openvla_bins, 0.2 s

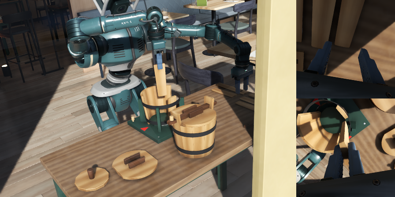R 47 -138 1342, 11 86 50, 15 49 -86, 11. L 466 -45 1613, 10 91 41, -81 31 -50, 48. Base. Camera 756, -11 -91 -41

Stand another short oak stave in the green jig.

127 129 126 127 134 133 0 128 131 130 128 127 127 111 128 128 128
